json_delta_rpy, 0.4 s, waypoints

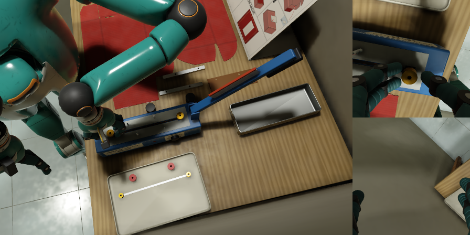R 391 -91 285, 20 -43 -88, -27 84 -48, 126, tips 0 -75 146, 12 74 147, -12 74 147. L 327 118 96, 1 0 -100, -23 -97 0, 25, tips 0 22 145, 12 -20 147, -12 -21 147. Base. Camera 643 172 829, -30 17 -94, 58 81 -5

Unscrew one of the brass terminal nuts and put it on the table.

{"right": {"position": {"x": 0.0, "y": -0.1, "z": -0.1}}, "left": {"position": {"x": -1.9, "y": 1.0, "z": 0.5}, "rotation": {"roll": 0.4, "pitch": -0.3, "yaw": -52.0}, "thumb": {"thumb_x": 0.0, "thumb_y": -0.7, "thumb_z": 0.0}, "index": {"index_x": 0.0, "index_y": 0.2, "index_z": -0.1}, "middle": {"middle_x": 0.0, "middle_y": -0.1, "middle_z": -0.1}}, "base": {"forward": -0.1, "left": 0.0, "turn_left": 0.0}}
